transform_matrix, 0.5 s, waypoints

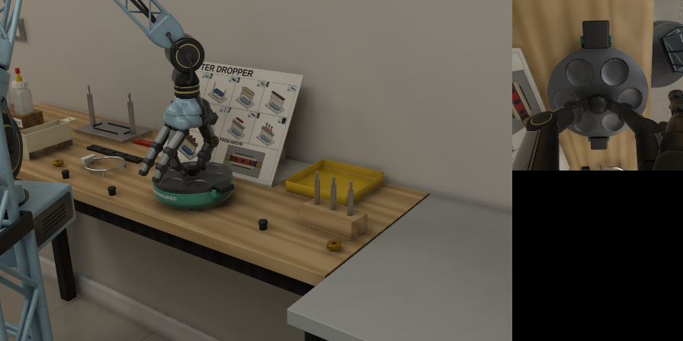R 502 -259 87, 1 0 -100, -80 60 0, 27, tips 0 -26 175, 30 119 161, 0 24 177, -30 119 162. Camera -886 -757 636, 91 22 -36, 22 -97 -3
matrix: -0.602 -0.799 0.006 0.502 -0.799 0.602 0.004 -0.259 -0.007 -0.003 -1.000 0.087; gripper: 0.027; thumb: 0.000 -0.026 0.175; index: 0.030 0.119 0.161; middle: 0.000 0.024 0.177; ring: -0.030 0.119 0.162

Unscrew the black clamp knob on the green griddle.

matrix: 0.256 -0.967 -0.001 0.502 -0.967 -0.256 0.006 -0.259 -0.006 -0.001 -1.000 0.089; gripper: 0.012; thumb: 0.000 -0.001 0.165; index: 0.030 0.104 0.171; middle: 0.000 -0.015 0.159; ring: -0.030 0.104 0.172
